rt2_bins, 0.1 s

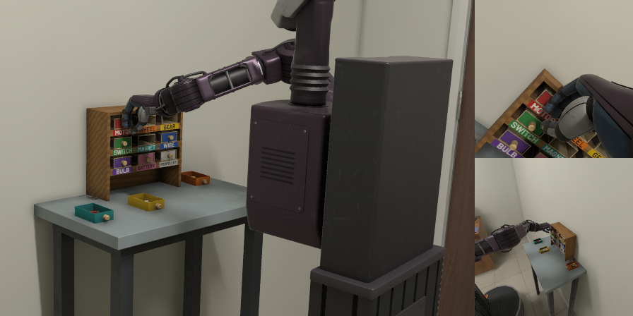R 621 -128 1033, 54 -4 -84, 84 -6 55, 11, tips 12 27 104, 20 50 105, 5 50 105, -8 34 55, -18 32 50. Base. Camera -572 975 1297, 61 -77 -20, -78 -63 5

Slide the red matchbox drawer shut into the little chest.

0 118 131 126 127 130 130 215 128 128 128 129 128 129 128 128 128 128 128 128 128 128 128 128 128 128
